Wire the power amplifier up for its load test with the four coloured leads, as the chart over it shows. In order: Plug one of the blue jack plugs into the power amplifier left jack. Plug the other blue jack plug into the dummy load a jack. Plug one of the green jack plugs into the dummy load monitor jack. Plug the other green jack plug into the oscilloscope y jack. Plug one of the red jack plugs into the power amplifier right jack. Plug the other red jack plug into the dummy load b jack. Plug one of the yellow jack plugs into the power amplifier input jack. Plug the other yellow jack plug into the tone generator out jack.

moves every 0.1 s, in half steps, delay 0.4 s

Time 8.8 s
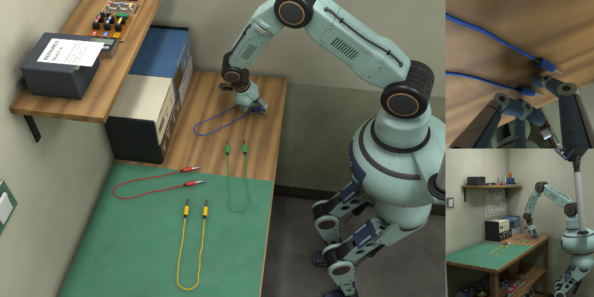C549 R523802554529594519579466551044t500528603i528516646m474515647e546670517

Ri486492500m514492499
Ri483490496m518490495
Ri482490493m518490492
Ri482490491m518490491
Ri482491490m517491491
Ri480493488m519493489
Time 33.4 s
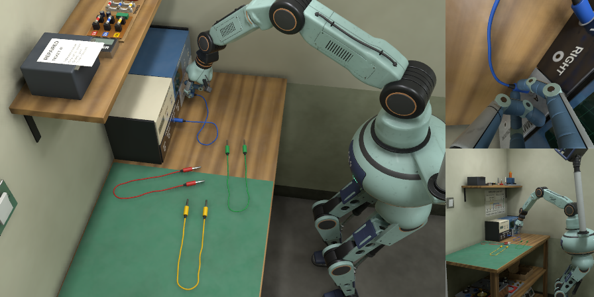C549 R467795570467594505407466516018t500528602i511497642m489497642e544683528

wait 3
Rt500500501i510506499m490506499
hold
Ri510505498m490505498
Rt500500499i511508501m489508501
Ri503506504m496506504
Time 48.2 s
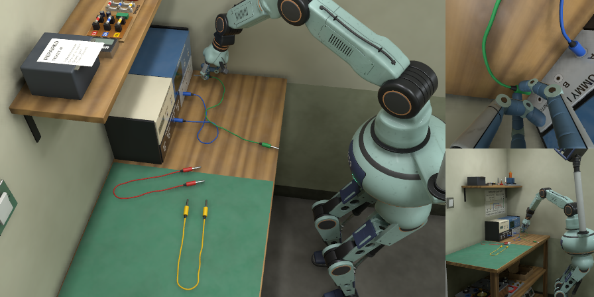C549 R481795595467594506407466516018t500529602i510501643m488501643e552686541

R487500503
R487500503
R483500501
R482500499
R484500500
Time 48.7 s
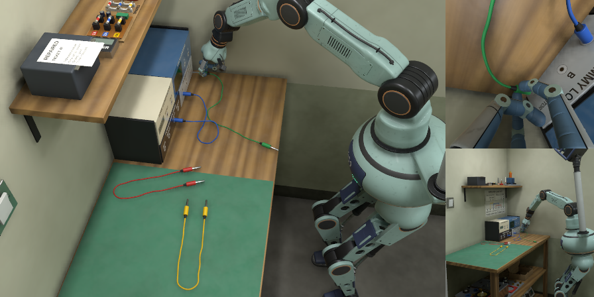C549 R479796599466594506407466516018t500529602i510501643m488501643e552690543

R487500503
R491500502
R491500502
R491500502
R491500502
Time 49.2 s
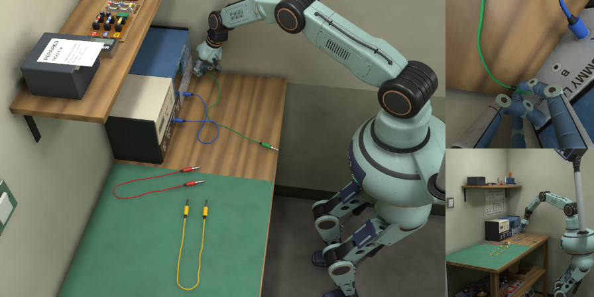C549 R475796599466594506407466516018t500529602i510500642m488501643e550693543

R491500502
R491500502
hold
R493500502
R491500502
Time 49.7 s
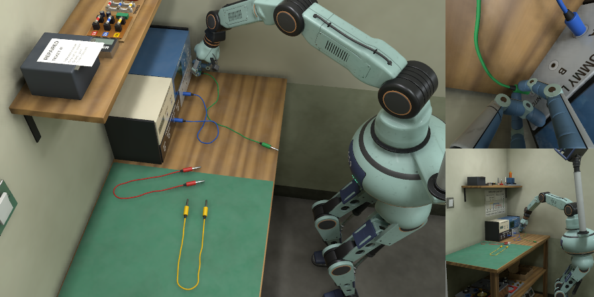C549 R473796600466594506407466516018t500529602i511499642m488499643e550695543

hold
R500500500
R506500500
R507500498
R504500499
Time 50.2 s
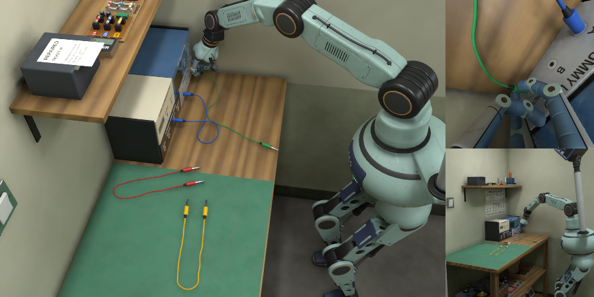C549 R472796600466594506407466516019t500529602i511497641m488497642e549697543

hold
hold
hold
hold
Ri510506499m490506499
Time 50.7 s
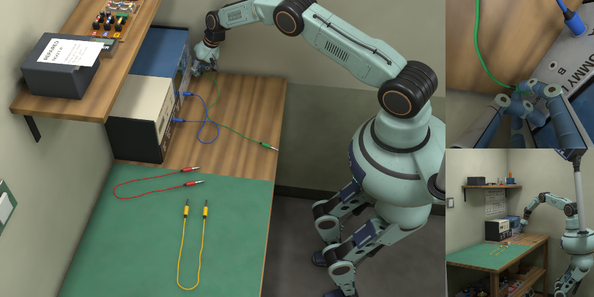C549 R473796600466594506407466516018t500529602i511500642m488500643e549696543

hold
Ri510505498m490505498
Ri511508501m489508501
Ri504506504m497506504
Ri500505505m501505505
Rm505502504
Ri497500502m504501502
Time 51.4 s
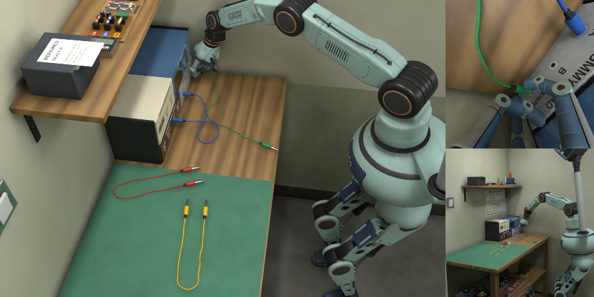C549 R473796600466594506407466516031t500529602i519505640m479505641e550696543

hold
Ri499500501
hold
hold
R517506499
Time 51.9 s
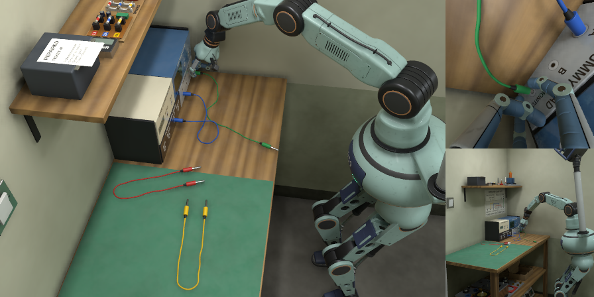C549 R473796600466594506407466516034t500529602i521511646m480512647e550696543

R530510496i499500500
R522506496
hold
R500502500
hold
hold
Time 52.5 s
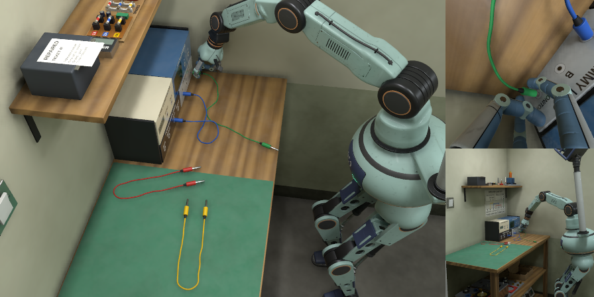C549 R477797599466594506408465516034t500529602i520511647m480512647e551693543

hold
Ri485492497m514492498
Ri482490492m518489492
Ri481490491m519489491
Ri480490486m520489486
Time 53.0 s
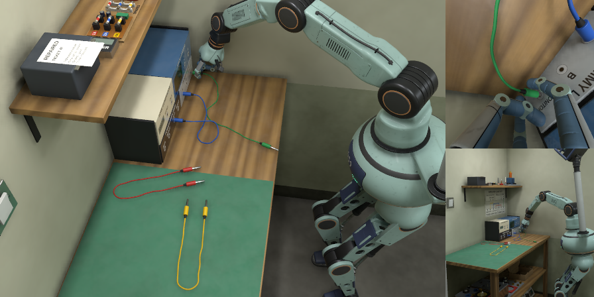C549 R477797599466594506407466516034t500529602i520511646m480512647e551692543

Ri479492485m521492485
hold
Ri480495486m520495486
R504498499i480495487
Rm520495487
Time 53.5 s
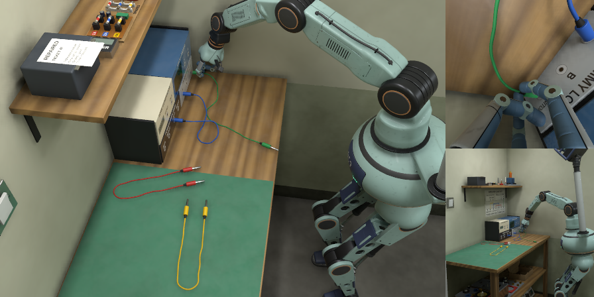C549 R477797599466594506407465516015t500529602i509502642m491502643e551693543

hold
hold
R494498500
R485498502
R478498504
R473498507
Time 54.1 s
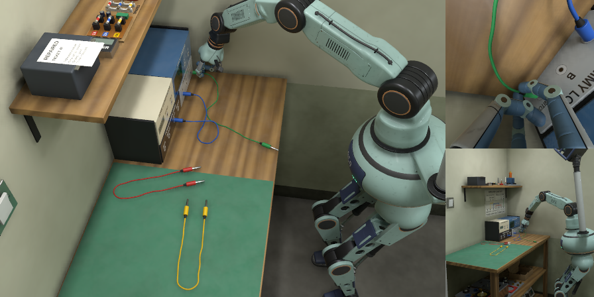C549 R477797599466594506407466516015t500529602i508501642m491501642e551693543

R469498506
R467498505
R469498506
R474496505
R479496502
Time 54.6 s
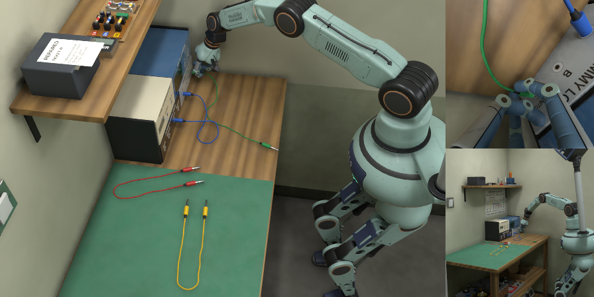C549 R473797600467594505407466516018t500529602i508493639m491493640e550697544

R485496502t500499499
R498496499t500497496
R513496497
R518498497t500500501
R518498497t500502504i480502489m521502488
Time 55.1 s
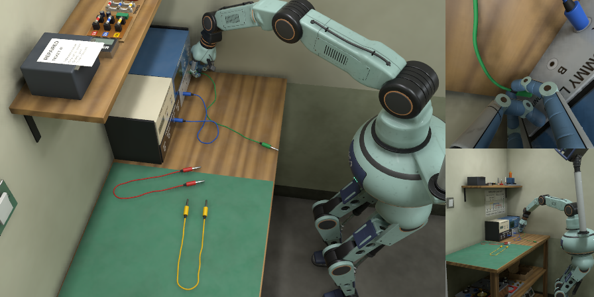C549 R470798601467594505407466516022t500528602i508488637m491488638e548702544

R511498499
R506498500
hold
hold
Ri501502500m501501498
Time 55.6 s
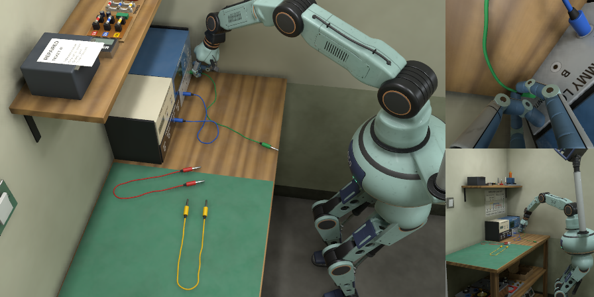C549 R473797600466594506408465516014t500528602i507497641m491498641e549696543

Ri510506499m490506499
Ri510506499m490505499
Ri510505498m489505498
Ri514510503m486510502
Ri513512505m488512505
Ri509510505m491513506
Ri504505503m493514505
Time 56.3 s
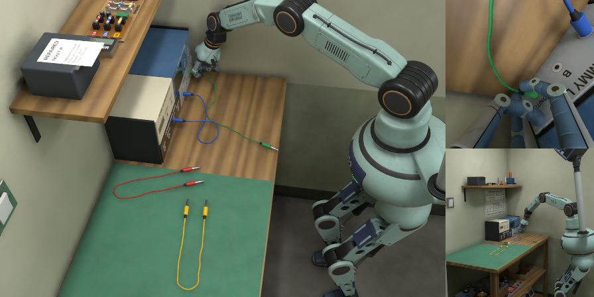C549 R474797600466594506407466516023t500528602i514502640m485502640e550696543

Rt500500499m493513504
Ri500500501m493509504
Rm495501502
Rt500500501m500491500
Ri499501501m502492499
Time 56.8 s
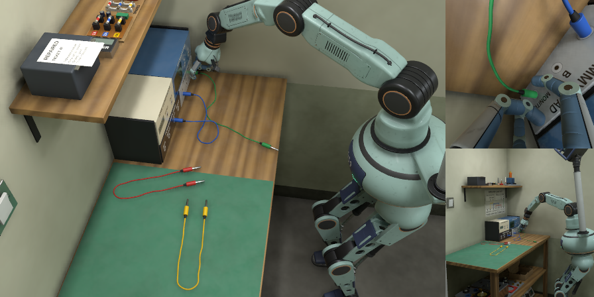C549 R474797600466594506407466516046t500528602i529515645m472517646e550696543

Rm508488496
Rm510489494
Rm510491494
Rm506497496
Rm498505502
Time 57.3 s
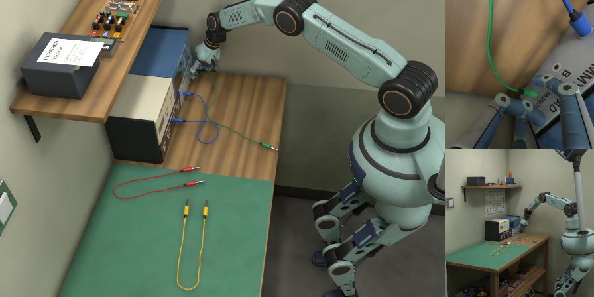C549 R473797600466594506407466516049t500528602i529515646m468518649e550696543

Rm495507504
Rm494506504
Rm496504502
hold
hold
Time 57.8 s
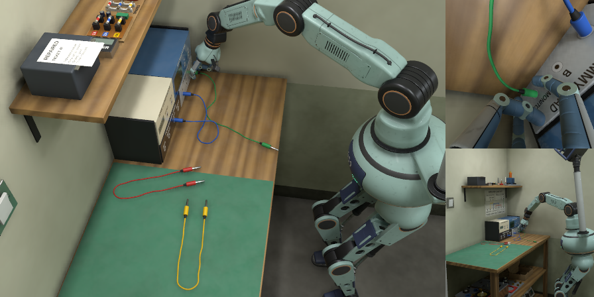C549 R474797600466594506407466516040t500528602i528516647m479509643e550696543

R504488499
R509476496498502499500
R518464486496512499500
R528460473491524495500
R532466459485538494500
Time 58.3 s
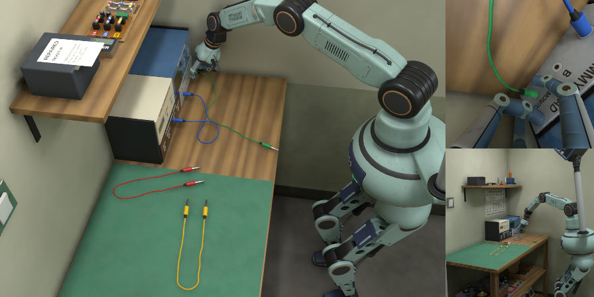C549 R474797600466594506407466516046t500528602i528516647m473516647e550696543

R533478449483550493500
R534488445481554493500
R532490445481554493500
R532490445483556493500
R532490445484558491500
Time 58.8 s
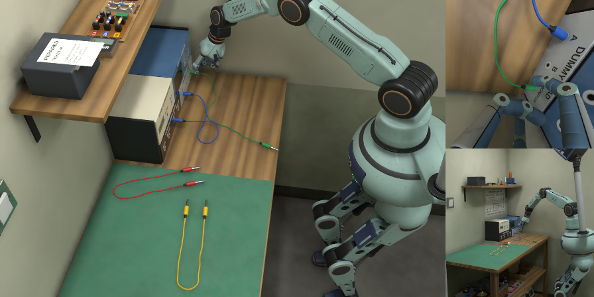C549 R479789594469595505411469534046t500528603i528516647m473516647e552683539

R532492445484556491500
R532492445486556492500
R532494445488558492500
R532494445488558492500
R532496447488558490500
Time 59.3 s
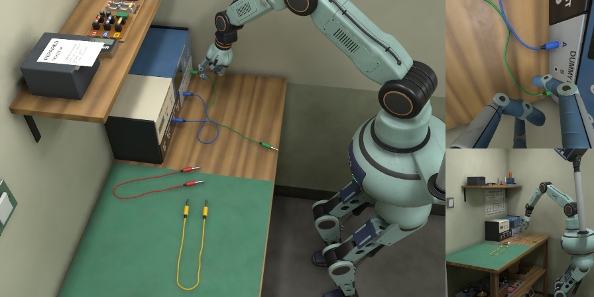C549 R489785579478597505440483578046t500528602i528516647m473516647e554670531

R532498445490558491500
R533500443492558492500
R532500445492558492500
R532502445493558490500
R532502445494560490500
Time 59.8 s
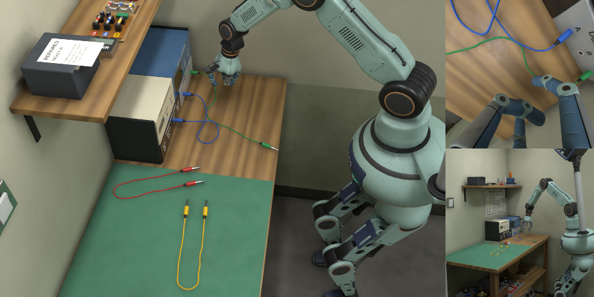C549 R499784563488599503494496600046t500528602i528516647m473516647e556660521

R532506447496558491500
R532506445496560491500
R532508445498558491500
R532508445499558489500
R532508447501558490500
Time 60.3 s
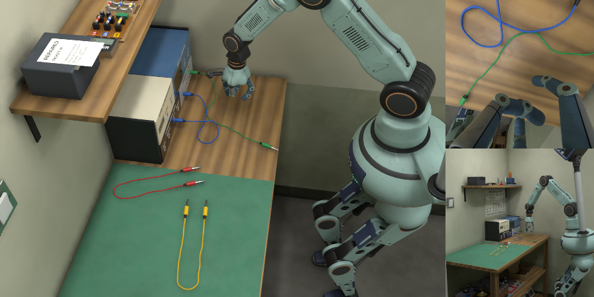C549 R507784549497600502542500591046t500528603i528516647m473516647e557656515

R532510445501560490500
R532512445503560490500
R532512445503558488500
R532510447505556489500
R528508452505552491500
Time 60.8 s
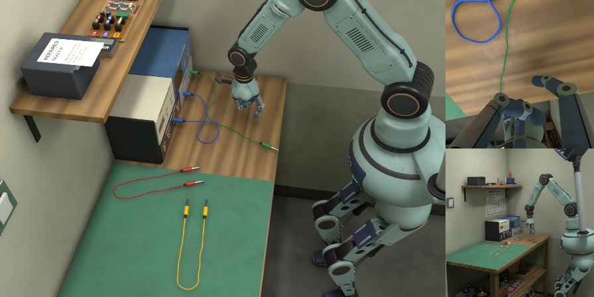C549 R516786534506600501583494555046t500528602i528516647m473516647e557653509

R521506462504540493500
R512504479502524494500
R507502490
R503502497500502500500
hold
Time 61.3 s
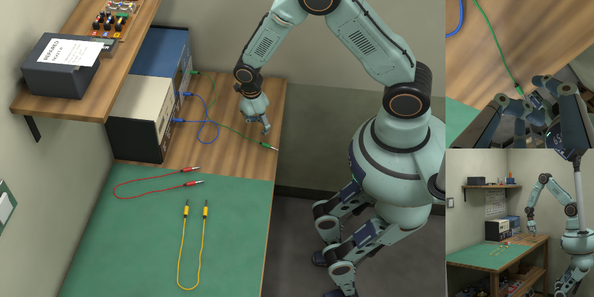C549 R525789519515599500599485505046t500528602i528516647m473516647e557651502

hold
R500522494499496487500
R501544488500492477500
R502556486498490477500
R503556490499492481500
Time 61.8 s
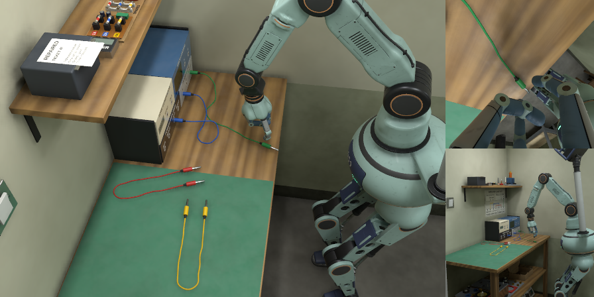C549 R527789516517598499598483494046t500528602i528516647m473516647e556651501

R502542494
R501524498
R500510500500500500500
hold
Ri499500500m499499501
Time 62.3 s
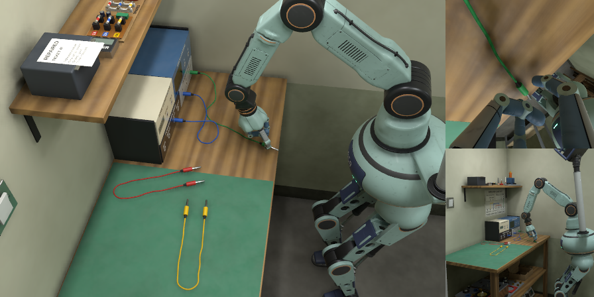C549 R528800514533594500594467500046t500528603i528516647m473516647e546663501

Ri499499500
Rm499498501
R502500501
R502496501i498498501m499497502
R502496501i499499501
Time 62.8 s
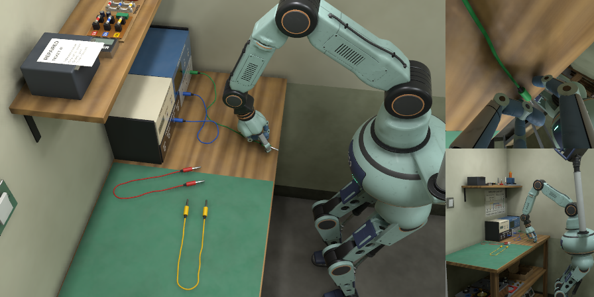C549 R528802514535594500594465500046t500528602i528516646m472517646e544666501

Ri501500500m499499501
Rm500501499
Rm501503497
Ri491495500m509498498
Ri485492499m515493499
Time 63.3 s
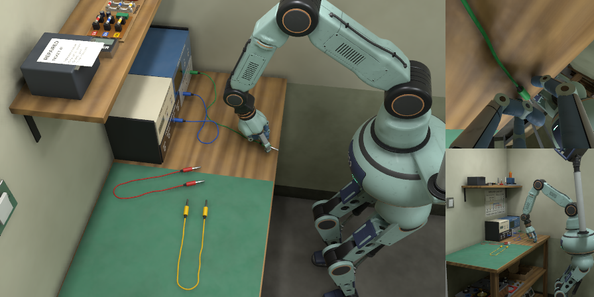C549 R529802514534594500594466500045t500528602i527515647m472514648e545665501

Ri482490495m516490496
Ri481490492m517489494
Ri481489489m518489491
Ri480490487m518491489
Ri479493485m520492488
Ri480497487m519494488
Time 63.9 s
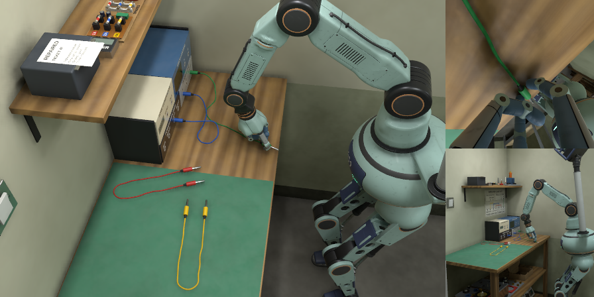C549 R529802514534594500594466500027t500528602i516509646m484510646e545665501

Ri480499488m520496489
Rt500500499m520496489
Ri481499489
hold
hold
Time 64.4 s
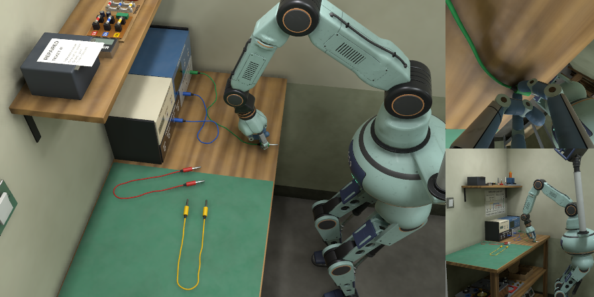C549 R529802514534594500594466500018t500528603i510499641m487502643e545665501

R498486499
R498468499
R498446506498494501500
R494434515495484503500
R483446531490468507500
R475464545487454511500
R471478552486446513500
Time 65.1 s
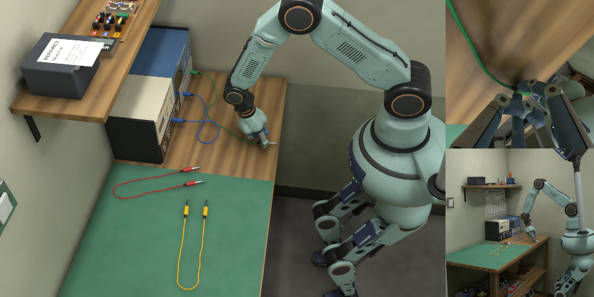C549 R528798514534594500594466500018t500528601i510499641m487502643e546663501

R470486554486444513500
R470490556488442513500
R470492554490444512500
R470490554492444512500
R471490552492444512500
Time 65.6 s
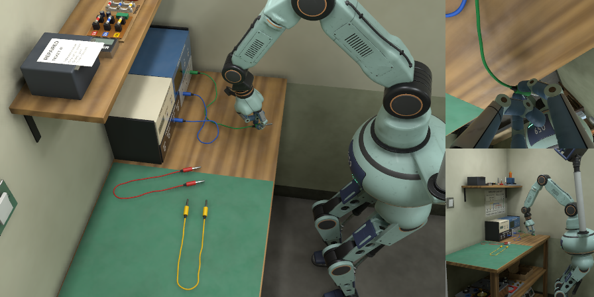C549 R523786523527596501591475534018t500528602i510499641m487502643e554655503

R470490554494442513500
R471490552496442513500
R471490552497442512500
R470490554499442512500
R470490554501442513500
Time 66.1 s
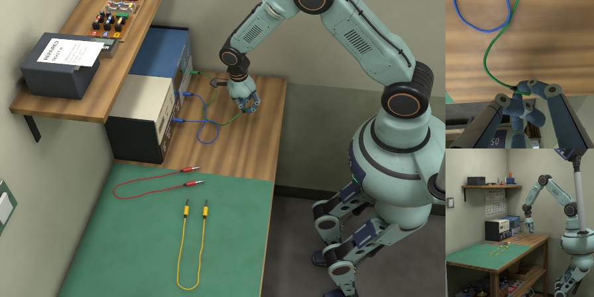C549 R514784538514599502562490578018t500528601i510499641m487502643e555655510

R470488554503440513500
R470490554503442511500
R470490554505442512500
R470490554505442512500
R471490552507442512500
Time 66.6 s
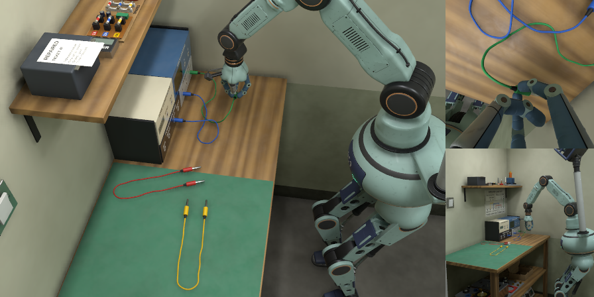C549 R506781552502600503513497599018t500528602i510499641m487502643e556657516

R470492554509442511500
R471490552511442511500
R470490554511442511500
R471490552514444510500
R470490554516444511500
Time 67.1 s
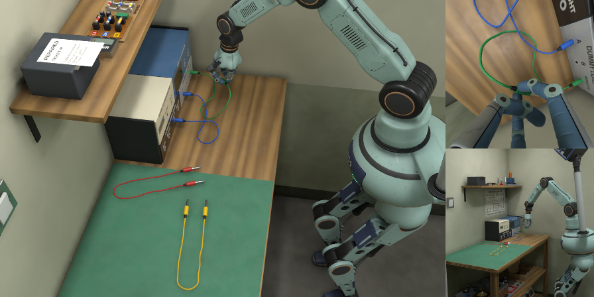C549 R496778569487599504454491589018t500528601i510499641m487502643e557661524

R470490554516444511500
R473490553518446511500
R474492547518450511500
R480494534514462508500
R487496523509476505500
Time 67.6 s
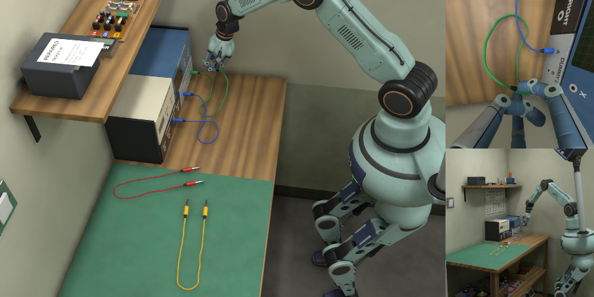C549 R488775582476597505420477556018t500528602i510499641m487502643e557665530

R495498511
R499498502502498501500
hold
hold
R498502499
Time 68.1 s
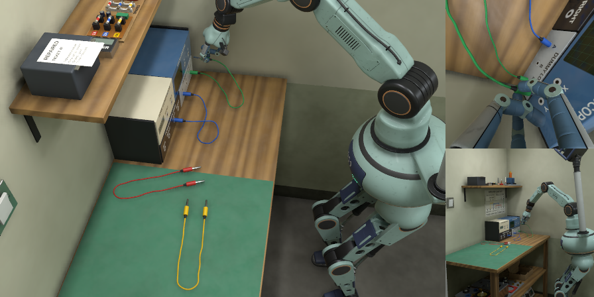C549 R482774593467594506407466517018t500528601i510499641m487502643e557671536

R497504497
hold
R497502497
R498500499
hold
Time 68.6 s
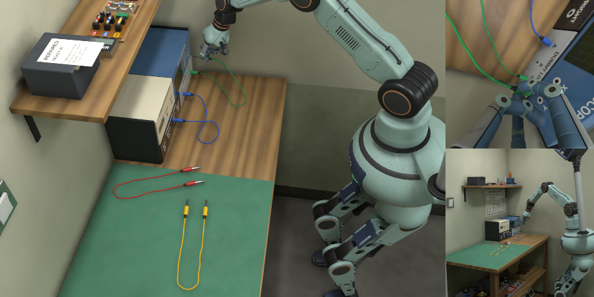C549 R482773593466594506407466516018t500528602i510499641m487502643e557671536

hold
hold
R499500510500498500500
R497502520
R495502526
R495502524
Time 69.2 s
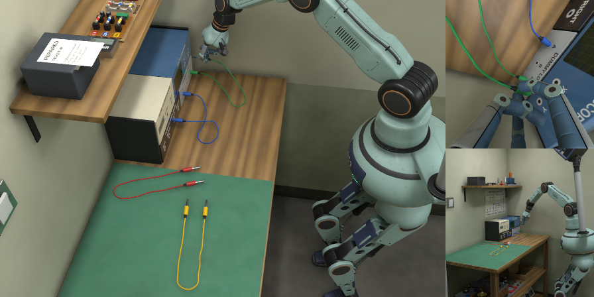C549 R481774593466594506407466516018t500528602i510499641m487502643e556671536

R494500515
R490500507
R486500504
R485500502
R484500504
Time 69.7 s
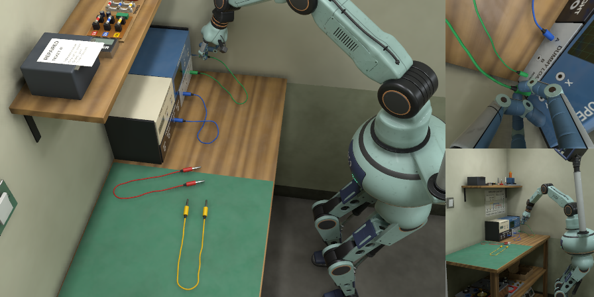C549 R480774597467594506407466515018t500528601i510499641m487502643e556675538

R484500506
R484500506499500502500
R486500504
R489500501
R489498501
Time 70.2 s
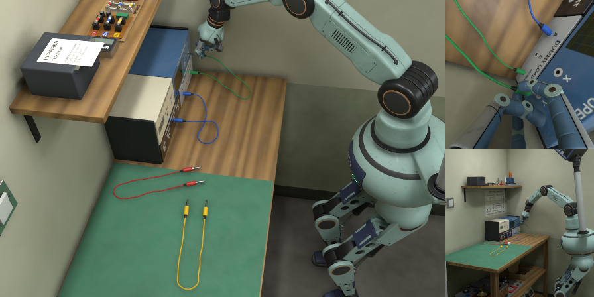C549 R477774599467594506407466515018t500528602i510499641m487502643e554679540

R489498501
R489500501
R489500501
R489500501
R489502501
